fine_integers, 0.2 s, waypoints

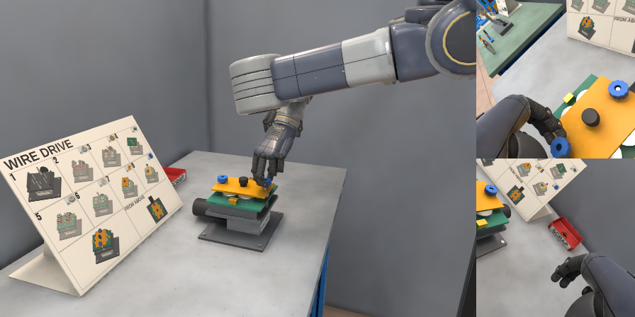R 443 -272 192, 0 0 -100, 94 34 0, 70, tips 15 5 124, 24 89 125, 7 89 125, -10 40 66, -21 39 60. L 419 -1 146, 5 -9 -99, -26 -96 8, 19, tips 15 -29 124, 24 -63 126, 6 -64 125, -10 -43 56, -22 -42 51. Base. Camera 190 797 486, 34 -88 -33, -93 -35 0
44273,-27196,19232,18006,25726,0,6969,1499,453,12399,2401,8927,12525,652,8918,12485,-1020,4041,6601,-2126,3934,5972,41910,-59,14565,30277,-4042,876,1868,1472,-2945,12417,2419,-6263,12589,564,-6363,12468,-990,-4301,5602,-2190,-4207,5077,0,0,0

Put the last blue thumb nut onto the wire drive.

44267,-27198,19232,18006,25725,-6,7015,1507,462,12402,2401,8944,12524,655,8936,12487,-1024,4038,6599,-2091,3938,5987,41916,-37,14017,30285,-4042,869,366,1734,-5176,11691,2197,-5038,12148,547,-5311,12003,-1001,-4325,5595,-2153,-4207,5069,-3,1,0
